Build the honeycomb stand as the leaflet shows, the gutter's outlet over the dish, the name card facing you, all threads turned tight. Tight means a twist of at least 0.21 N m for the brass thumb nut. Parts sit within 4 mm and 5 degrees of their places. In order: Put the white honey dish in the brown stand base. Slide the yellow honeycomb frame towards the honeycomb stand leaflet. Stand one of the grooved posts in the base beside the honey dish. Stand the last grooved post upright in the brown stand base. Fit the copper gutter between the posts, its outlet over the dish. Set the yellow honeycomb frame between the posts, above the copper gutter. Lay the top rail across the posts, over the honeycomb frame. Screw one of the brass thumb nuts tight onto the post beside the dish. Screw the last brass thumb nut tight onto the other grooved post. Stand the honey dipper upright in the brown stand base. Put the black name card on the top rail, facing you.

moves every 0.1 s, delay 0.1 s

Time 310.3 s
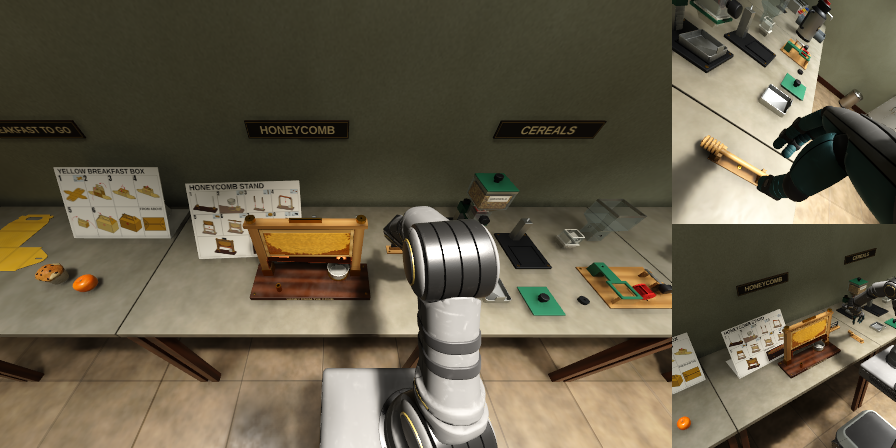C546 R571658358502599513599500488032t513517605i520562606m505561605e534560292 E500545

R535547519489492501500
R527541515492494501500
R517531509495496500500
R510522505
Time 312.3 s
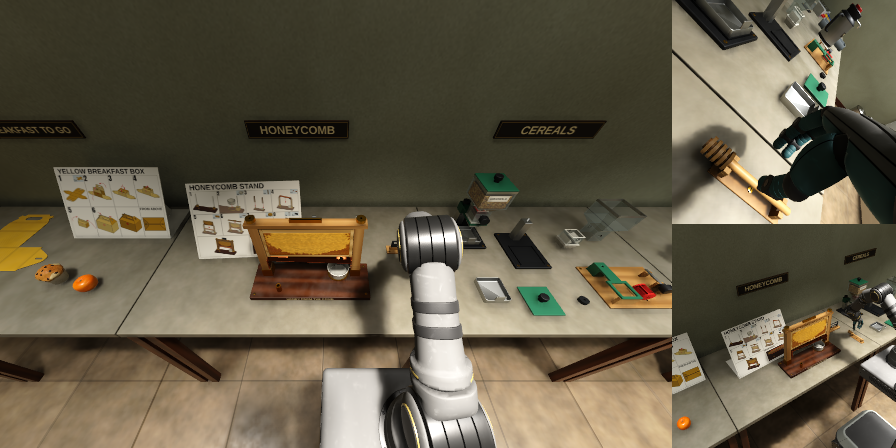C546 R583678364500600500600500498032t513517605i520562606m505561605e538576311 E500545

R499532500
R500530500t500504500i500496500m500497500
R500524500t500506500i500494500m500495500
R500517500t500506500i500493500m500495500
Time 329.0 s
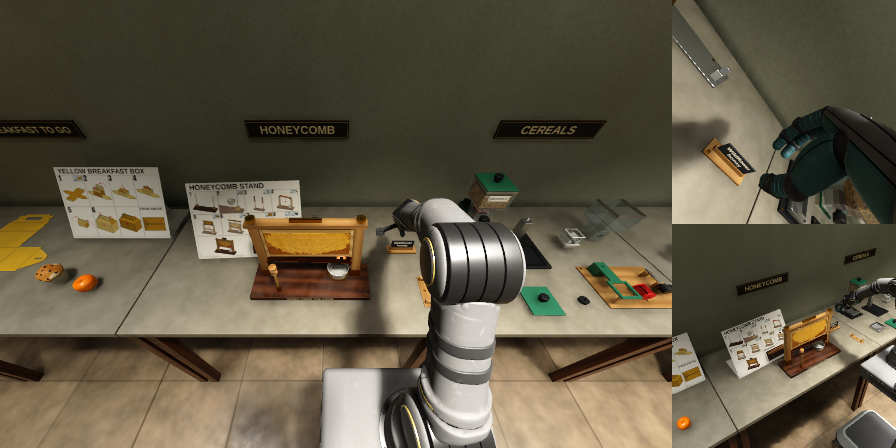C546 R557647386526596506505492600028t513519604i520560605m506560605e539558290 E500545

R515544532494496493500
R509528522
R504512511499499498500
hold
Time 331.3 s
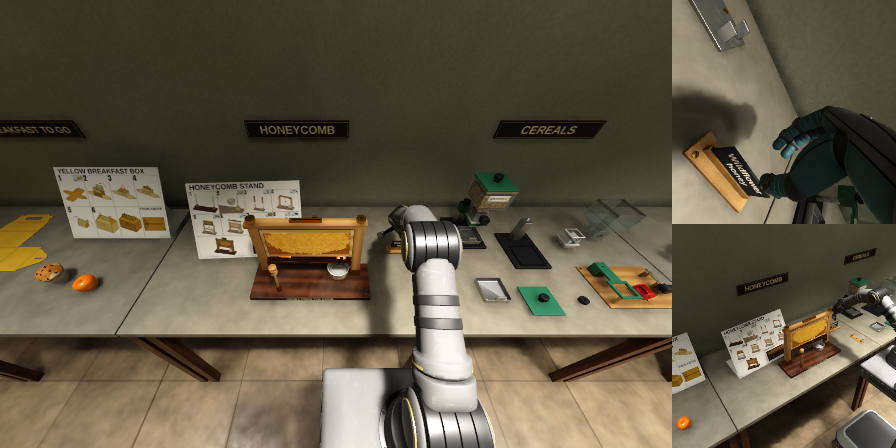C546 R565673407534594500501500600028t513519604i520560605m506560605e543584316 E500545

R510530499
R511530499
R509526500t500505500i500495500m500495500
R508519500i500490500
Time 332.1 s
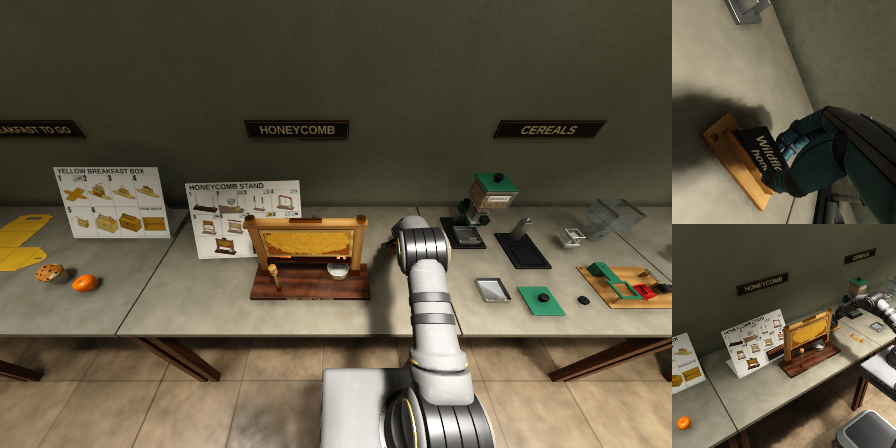C546 R569686406534594500500500600015t513525604i520552605m506553605e543592320 E500545

Rt500504500i500495500m500494500
Rt500504500i500495500m500494500
Rt500504500i500495500m500494500
Rt500504500i500494500m500494500
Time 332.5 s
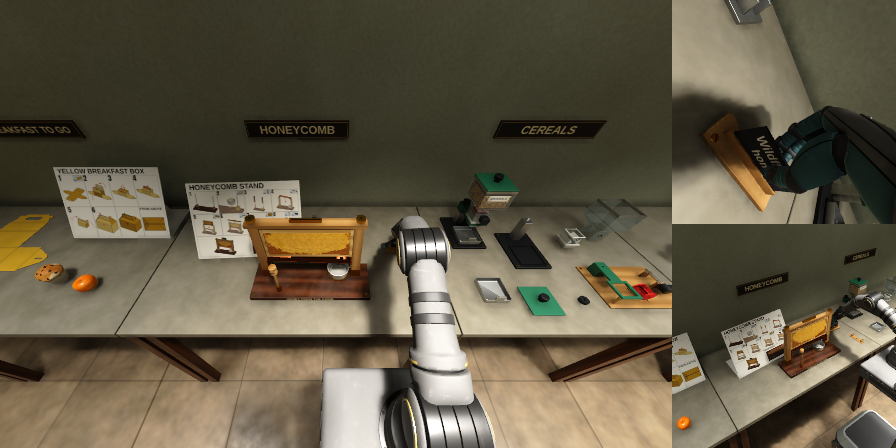C546 R569686406534594500500500600005t513529604i520547606m506547606e543592320 E500545

Rt500504500
Rt500504500m499499499
Rt500502499m499497498
Rt500506498i498495498m499495497
Rt500508497i498494498
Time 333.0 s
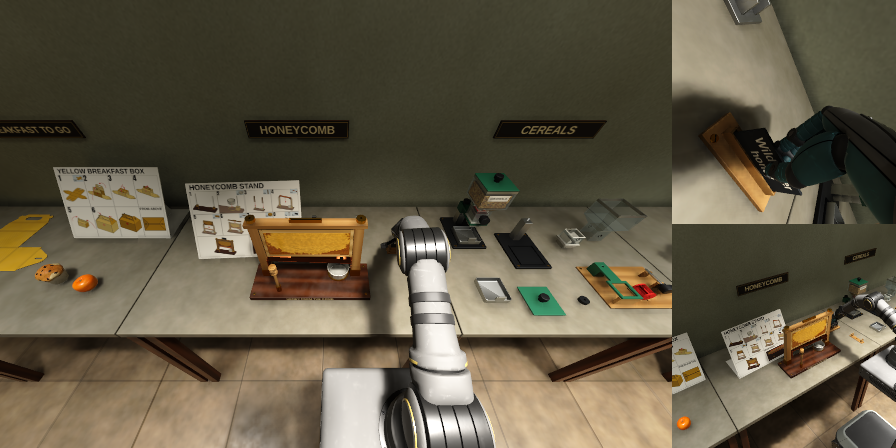C546 R569686407534594500500500600000t513531605i521544606m505544606e543592320 E500545

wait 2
R501496499
R501492499
R501485499
R500477499
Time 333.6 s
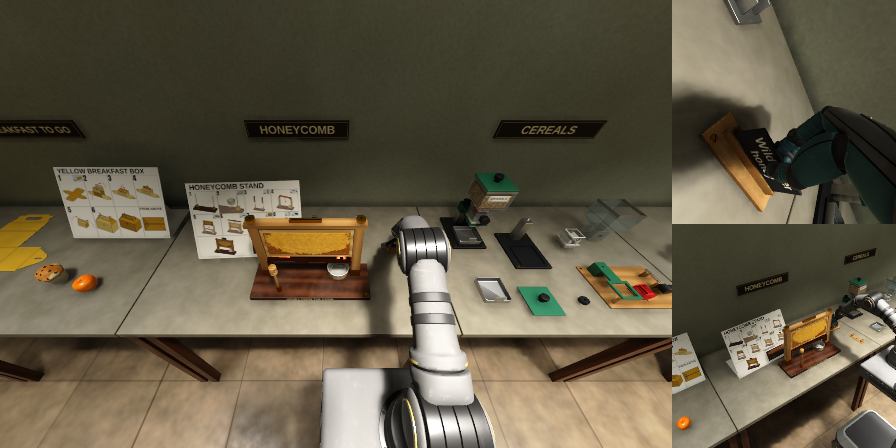C546 R570686406534594500500500600000t513532604i521544606m505544606e543592320 E500545

R500468500
R500460500
R501450500
R500443500
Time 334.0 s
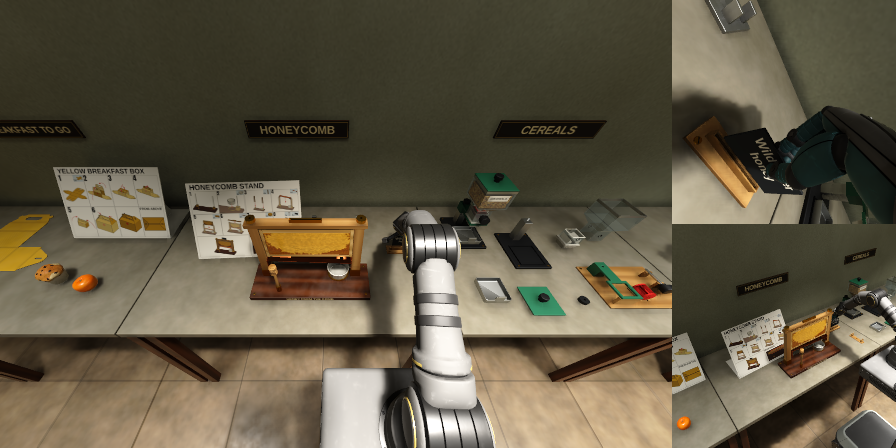C546 R570677406534594500500500600000t513532604i520543606m505543605e545586317 E500545

R500437500e518470478
R498433500500499501500e517471477
R492433500502499502500e513473477
R484437500504498504500e506474477
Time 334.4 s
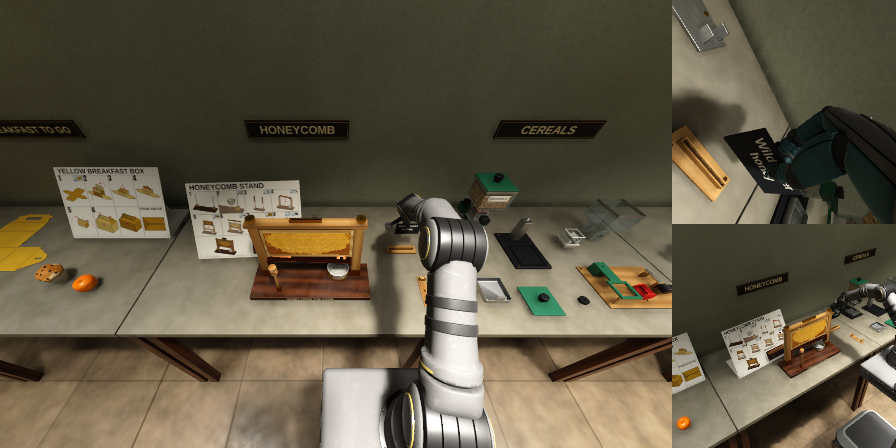C546 R569659407534594500500500600000t513532604i520543606m505543605e550577311 E500545

R472445500507497507500
R462452501509496510500
R450459501512495513500
R442465502514494515500
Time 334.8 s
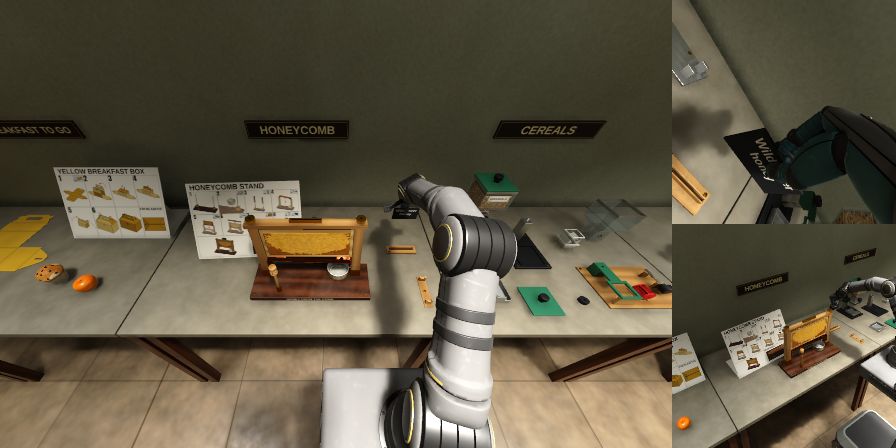C546 R562641407528596507497494600000t513532604i520543606m505543605e551569304 E500545

R436469501516494516500
R435471501516494516500
R434472498514495513500
R435472494511496510500
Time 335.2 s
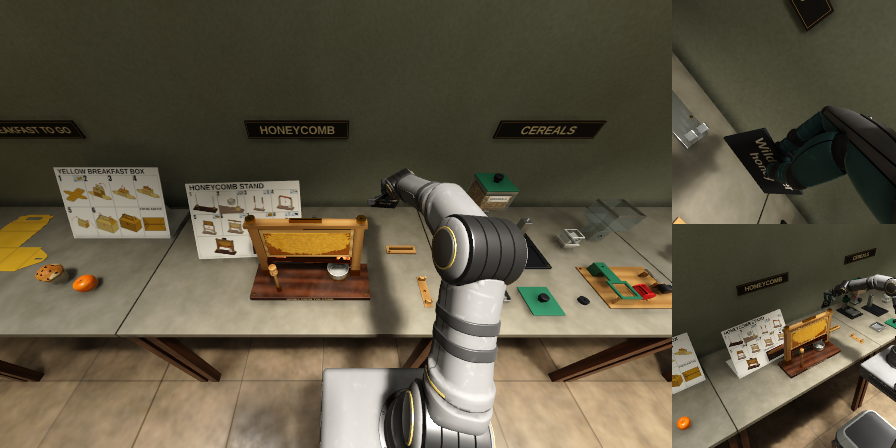C546 R543630408512596524494477597000t513532604i520543606m505543605e547564298 E500545

R436473487506498504500
R437473480501500499500
R438474473495502492500
R439475467491504487500
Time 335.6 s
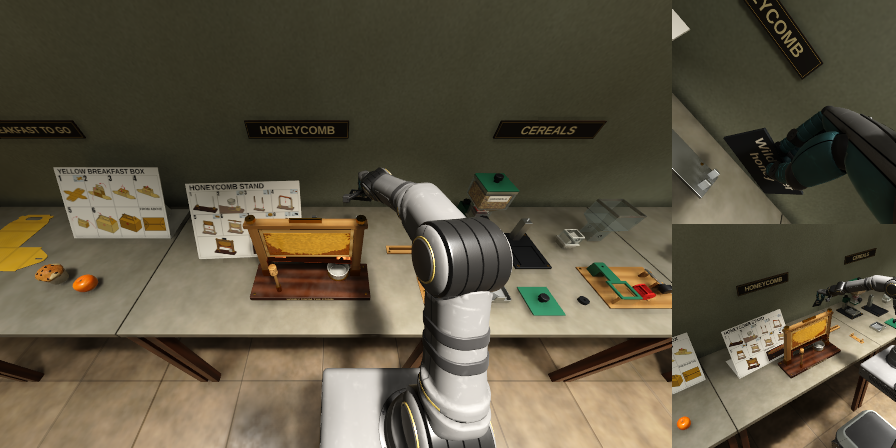C546 R522622405504594533492468594000t513532604i520543606m505543605e537560292 E500545

R440475463488506484500
R440474461488507482500
R441475461487507482500
R441477461487507482500
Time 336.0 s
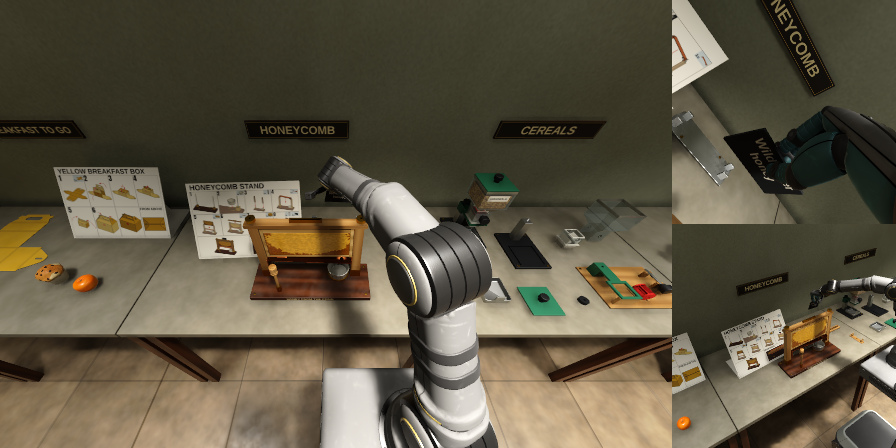C546 R503614395520595522493479598000t513532604i520543606m505543605e528559288 E500545

R447482464487506483500
R452489467488505485500
R463497474491504488500
R473503480493503491500
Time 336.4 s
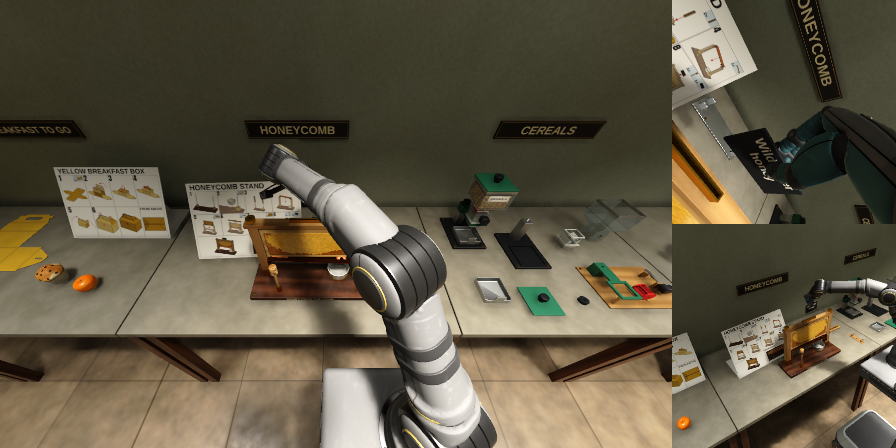C546 R486608383539592507497493600000t513532604i520543606m505543605e519563290 E500545

R484507488496502494500
R492508494
R498507498499501499500
Rt501508497m500497499
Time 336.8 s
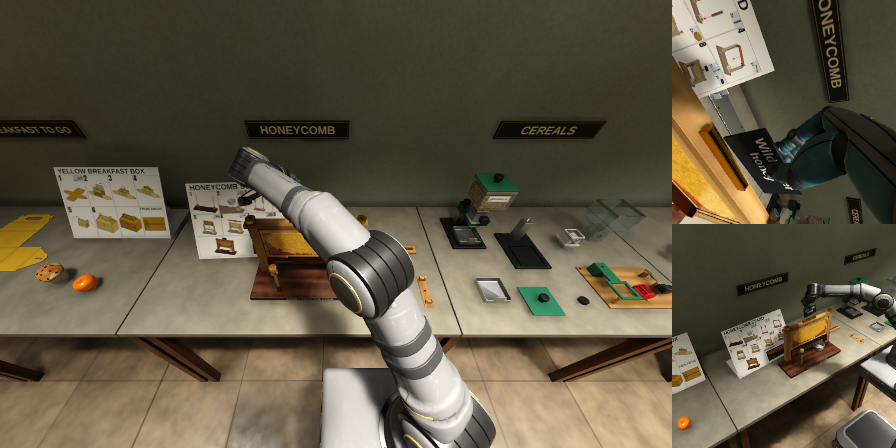C546 R479609377546589501500499600000t513532604i520543606m505543605e513568292 E500545

hold
R501500500
hold
hold
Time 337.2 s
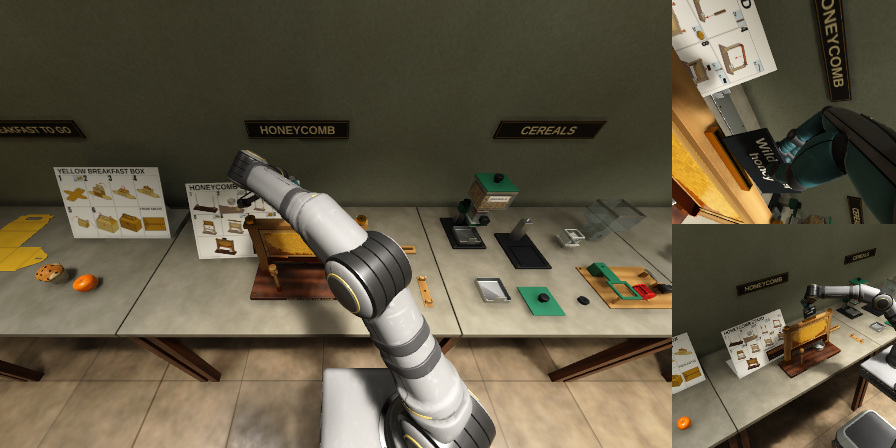C546 R479610377546589500500500600000t513532604i520543606m506544606e512568293 E500545

hold
hold
hold
R502500500
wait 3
R501499500501500500500
R501499500503500499500
R500500500506501499500
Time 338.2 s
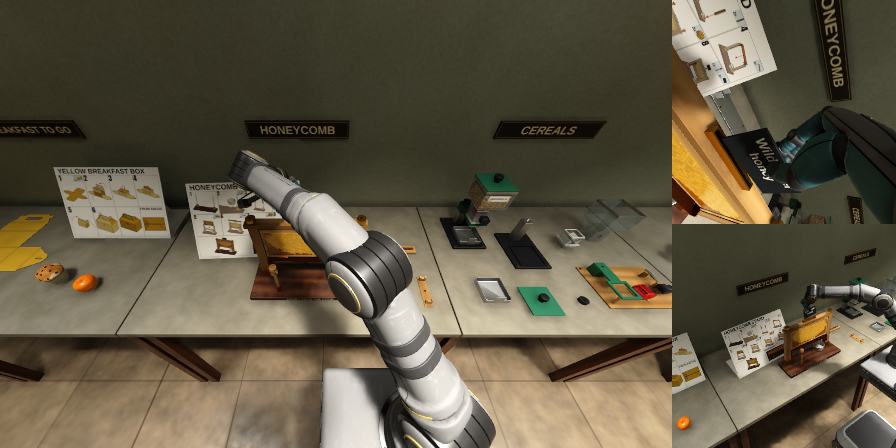C546 R479610377546589501500499600000t513532604i520543606m506544606e512568292 E500545

R500500500508501499500
R500500500508501499500
R501499500506501499500
R501499500504501499500t502508498m499495498
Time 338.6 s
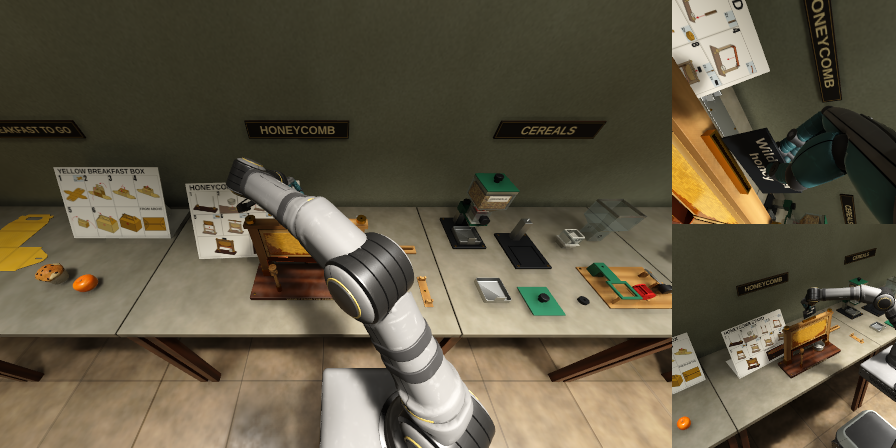C546 R478610377547588507501491600000t513532604i520543606m506544606e512567291 E500545

hold
hold
R501500500
hold
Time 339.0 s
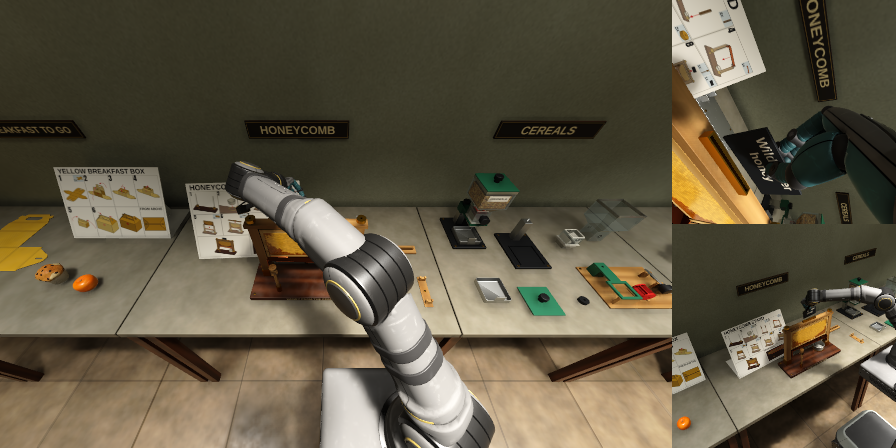C546 R478610377548587509502489599000t513532604i520543606m505543606e512567290 E500545

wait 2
R501500500
R501501500499499500500
R501502500499498500500
R501504500499497500500
R501504500499497500500
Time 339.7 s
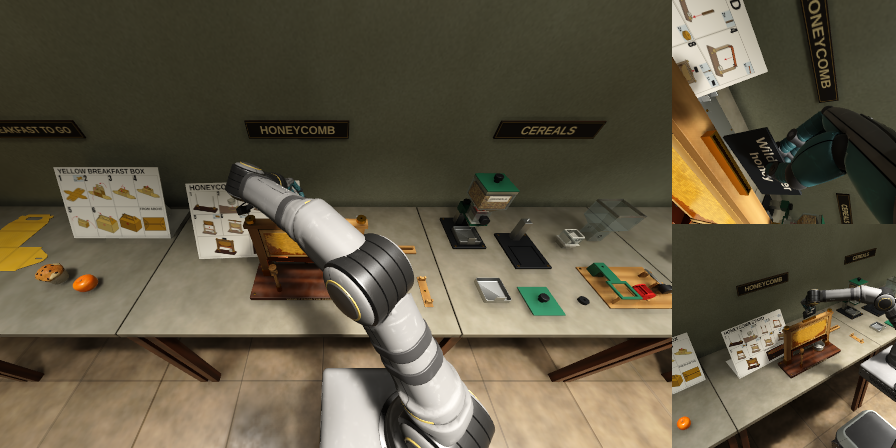C546 R478611377548587509501490599000t513532604i520543606m505543606e512567290 E500545

hold
R502501500499499500500
hold
hold
hold
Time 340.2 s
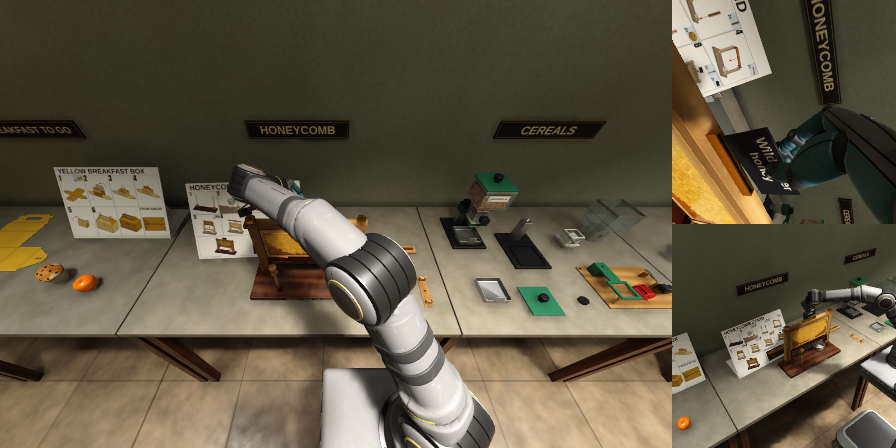C546 R478612377548587509498491600000t513532604i520543606m505543606e512566290 E500545

R501501500
R501502501
R501505501
R500506501
R500506500t500508497m500496498
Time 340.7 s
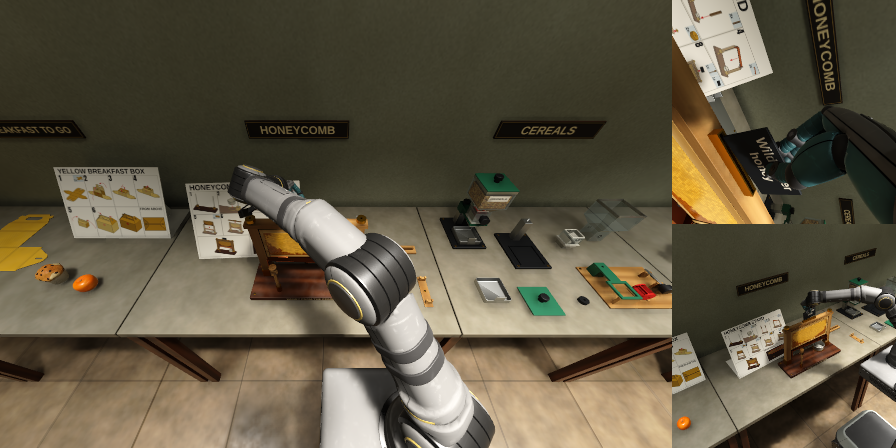C546 R478613377548587509498491600000t513532604i520543606m505543606e512566290 E500545

R499504500500500501500
R499502500
R499501500500500502500
R500501500500500503500
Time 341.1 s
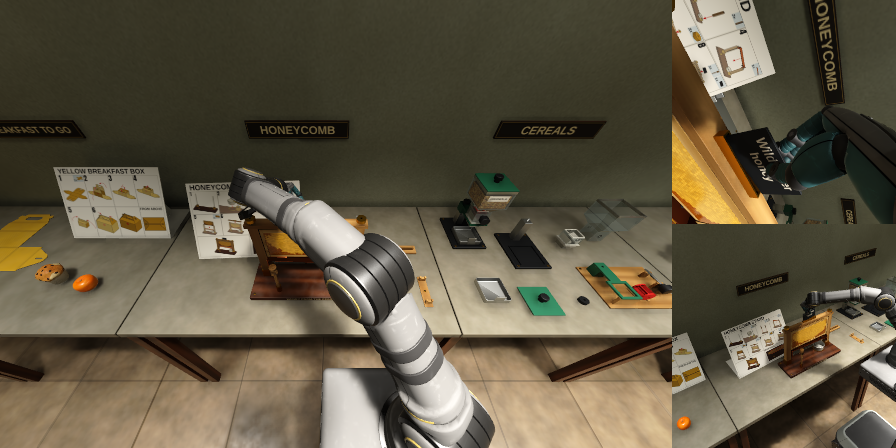C546 R478614377548587509499491600000t513532604i520543606m506543606e512567290 E500545

R502502500500500504500
R503502500500500505500
R504502500500500506500
R504503500500500506500
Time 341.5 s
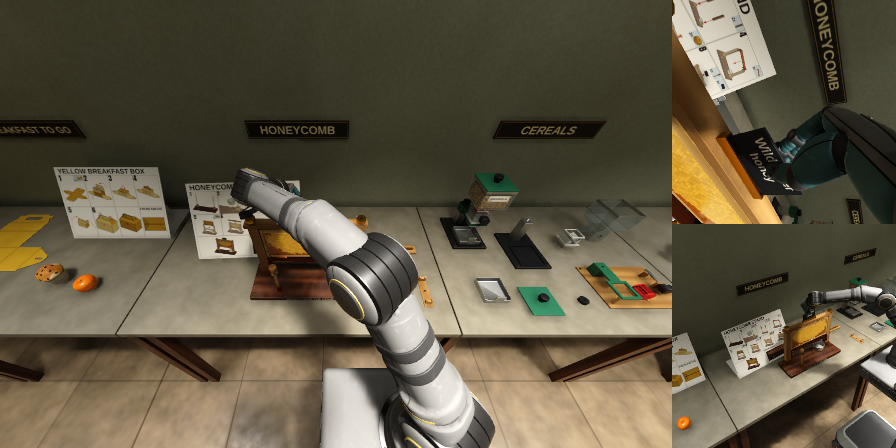C546 R478615377544589509499491600000t512532604i520543606m506543606e513566290 E500545

R504503500500500506500
R504503500500500505500
R504503500500500504500
R504503501500500503500
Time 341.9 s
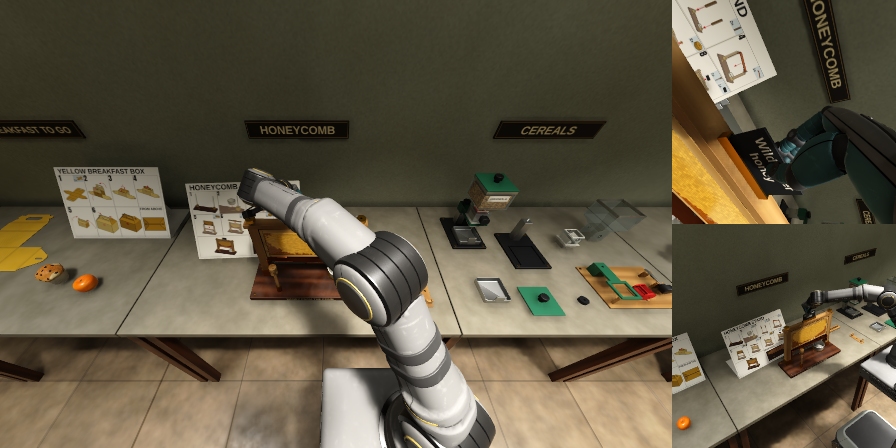C546 R478616377539592509499490600000t512532604i520543606m506543606e515564289 E500545

R504503501
R503501501500500502500
hold
hold
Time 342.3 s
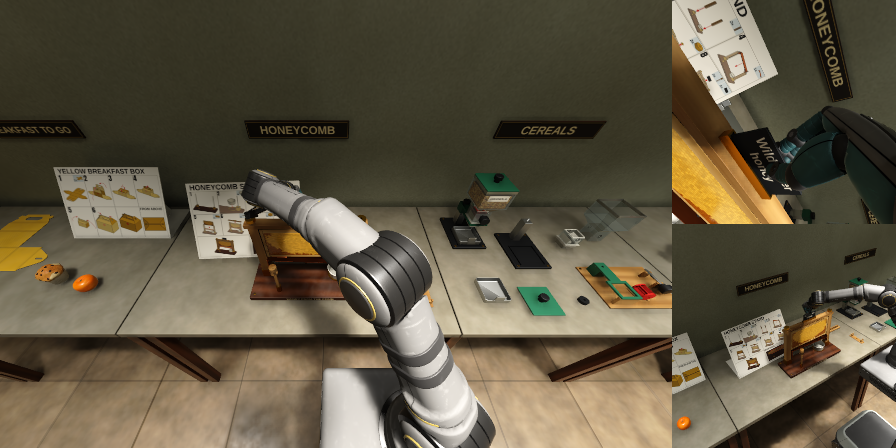C546 R479617377537593509500490600000t512532604i520543606m506543606e516564288 E500545

R501500500
hold
hold
hold
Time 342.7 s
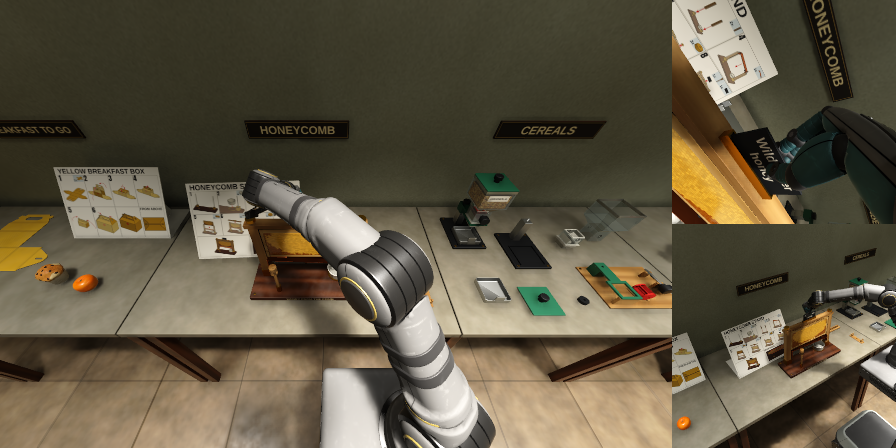C546 R479617377536593509500490600000t512532604i520543606m506543606e516563288 E500545

hold
Rt501505498i499497499m500497499
Rt500501500i500499500m500499500
Rt500499500i500501500m500501500
Rt500499500i500502500m500502500
Rt500498500i500503501m500503500
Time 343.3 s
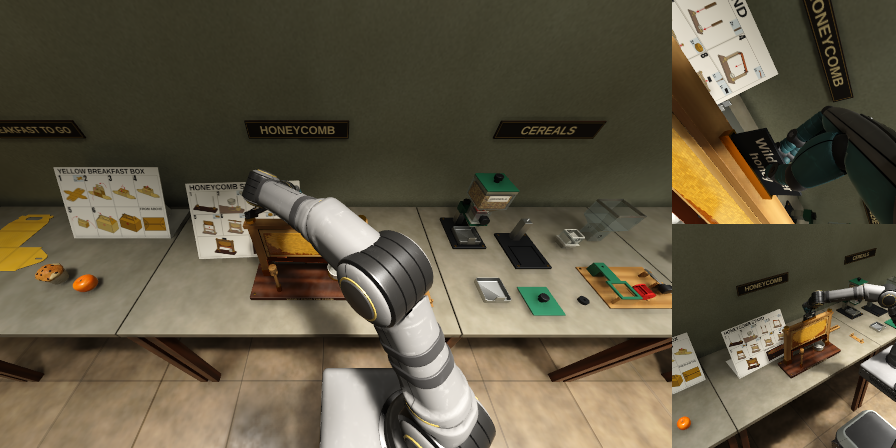C546 R479617377536593509500490600001t512530605i520543606m506544606e516563288 E500545

Rt500498500i501505501m500503500
Rt500494500i501511500m500509500
Rt500493500i500511500m500509499
Rt500496500i500511500
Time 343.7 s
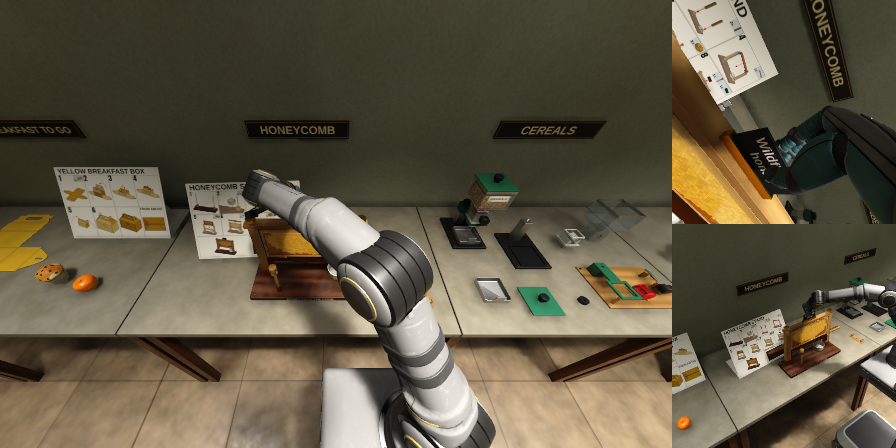C546 R479617377536593509500490600010t512526605i521548607m506550606e516563288 E500545

Rt501500500i499505499
Ri500501499m499501500
Rt500501500
R501498500
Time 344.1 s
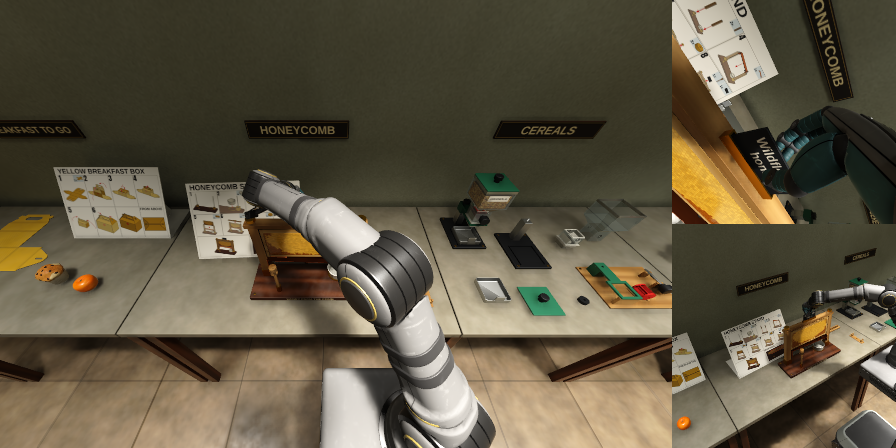C546 R479617377536593509500490600018t513524605i520555605m505555605e516563288 E500545

R500495500
R499491499
R498485498
R500480497501499502500t500496500i500504500m500504500
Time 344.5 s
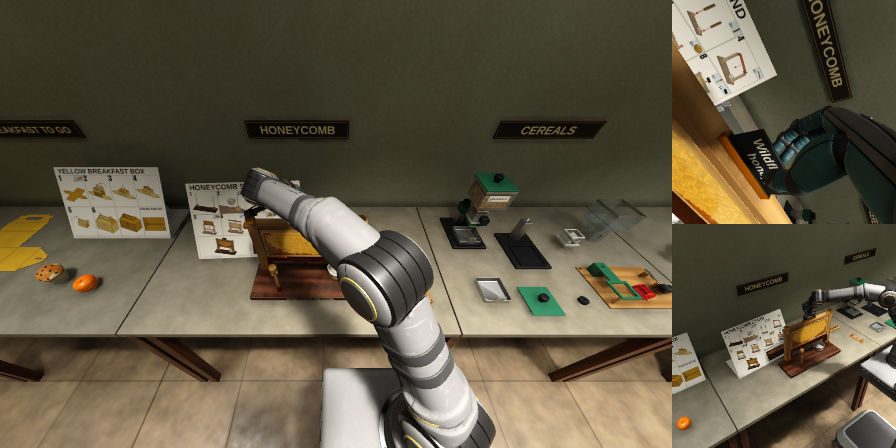C546 R479616377536593509500490600018t512524605i520554605m505555605e516563288 E500545

R507475495502498504500t500490500i500510500m500509500
R519474493504497507500t500485500i500515500m500514500
R535476491506497511500t500483500i500517500m500517500
R549480489508496515500t500482500i500518500m500518500
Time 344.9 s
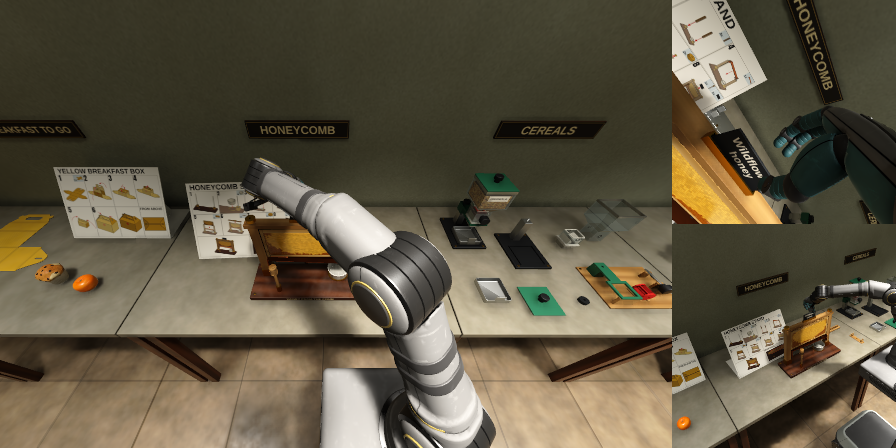C546 R481609376532594512498488599039t512514605i520566605m505565605e519561285 E500545

R562485487509495519500t500481500i500518500m500519500
R570488485510494520500t500484499i500515499m500516500
R575490484509495519500
R576491484507496515500
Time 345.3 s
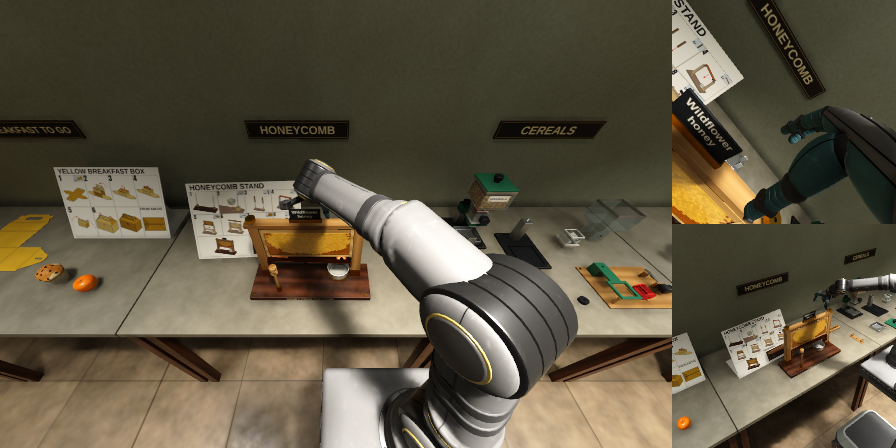C546 R499604372512596523496477597081t512493604i521588605m505587606e534552271 E500545

R575492486504498508500
R574492487500500501500
R572492488496502492500
R571491488492504486500
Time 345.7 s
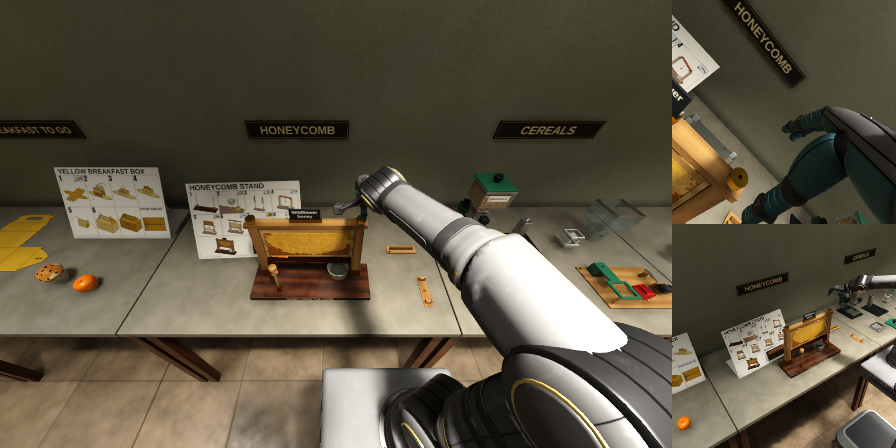C546 R522601368503596528496472596081t512490603i520588605m505589606e545551256 E500545

R570491489490505482500
R567491489489506481500
R560493491490506482500
R551494492492505484500
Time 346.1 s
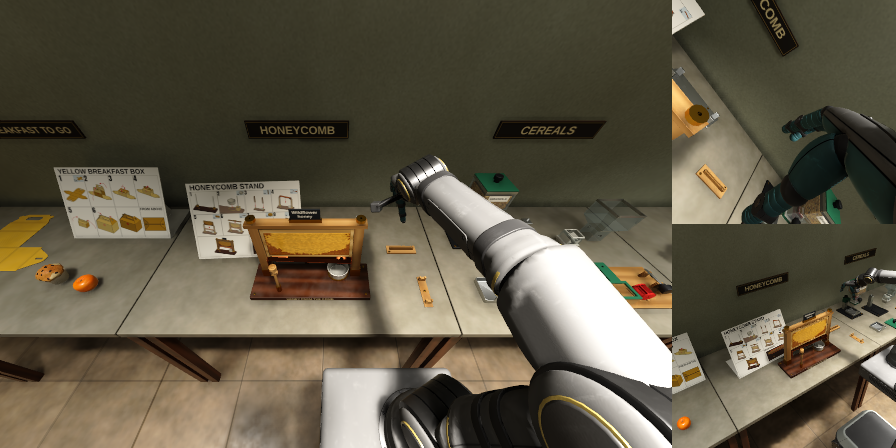C546 R544598363522596518497483598081t512490603i520588605m505589606e548552252 E500545

R538496494494504487500
R527497496495503491500
hold
hold
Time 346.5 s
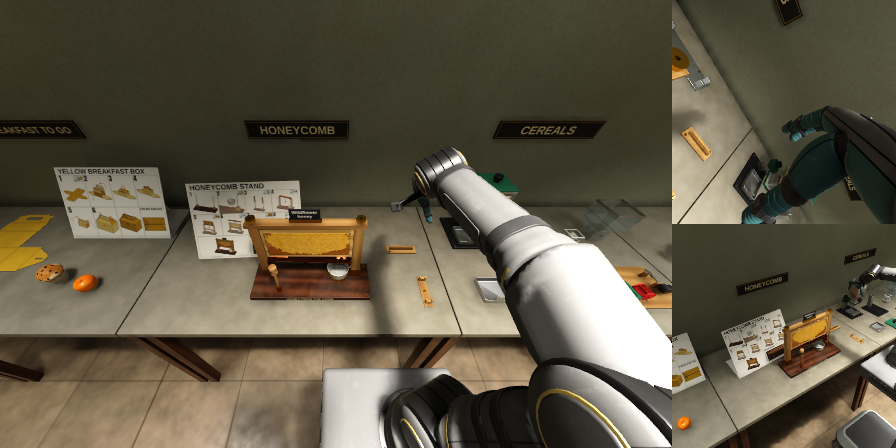C546 R556597361535593510499490599081t512490603i520588605m505589606e548552252 E500545

hold
hold
hold
hold
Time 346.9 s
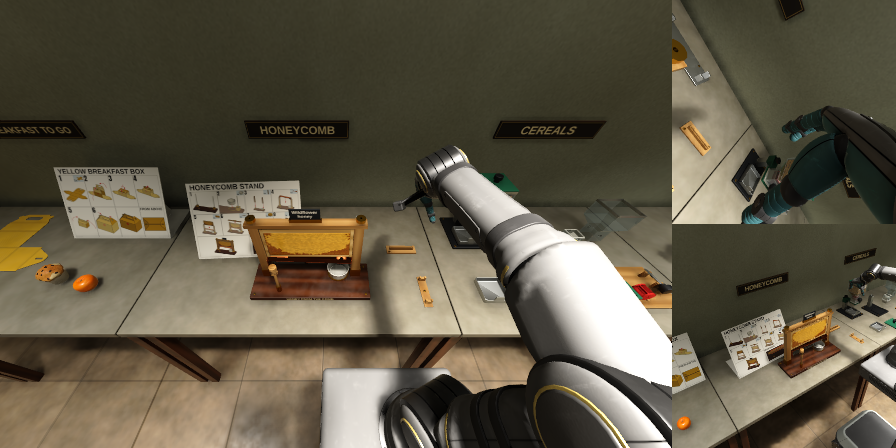C546 R557597361536593509500491600081t512490603i520588605m505589606e548552253 E500545

hold
hold
R500500501
hold
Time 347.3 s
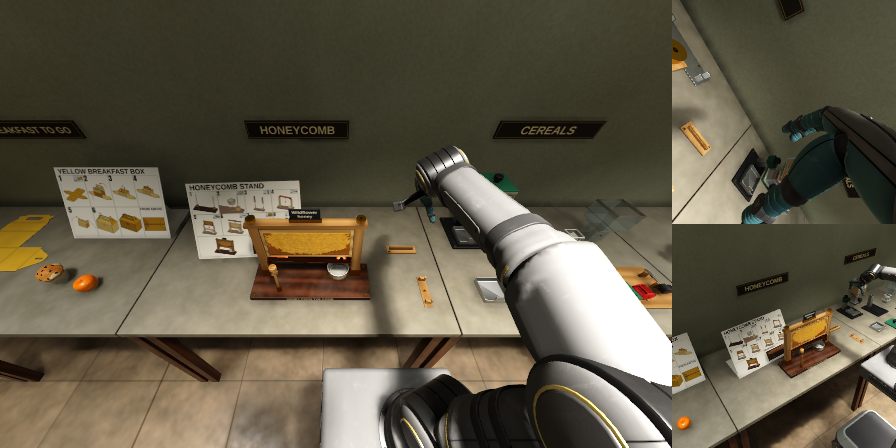C546 R557597361536593509500491600081t512490603i520588605m505589606e548552253 E500545

hold
hold
hold
hold
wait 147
done
